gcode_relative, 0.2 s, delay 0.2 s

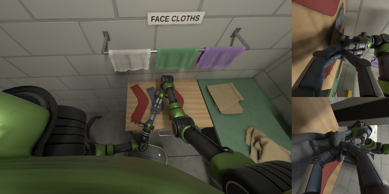R 439 16 882, -86 17 -48, -47 10 88, 0, tips 0 -8 144, 12 5 147, -12 7 147. L 393 25 870, 95 -16 -26, 26 -4 97, 0, tips 0 8 146, 12 -4 147, -12 -5 146. Base. Head 14 60. Camera 98 17 1637, 48 12 -87, 24 -97 0

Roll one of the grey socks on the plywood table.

T2 G91 G1 X-1.5 Y0.5 Z-0.2 A0.0 B0.0 C0.0 S0.2
